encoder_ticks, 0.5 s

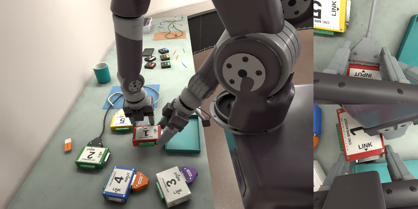R joints -67 74 -2 80 -72 -16 52, 236 381 61, -3 59 -81, 100 3 -2, 70. L joints 55 23 60 84 -116 -12 -116, 287 450 59, 22 -1 -98, 4 -100 1, 54. Torso joints 783. Camera -245 310 555, 79 12 -61, 8 -99 -10
1282,2894,2022,2954,1228,1870,2634,70,2679,2312,2733,3009,732,1917,725,54,783

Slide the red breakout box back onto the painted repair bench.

1280,2895,2025,2942,1267,1900,2627,59,2682,2311,2725,3029,715,1925,723,44,783
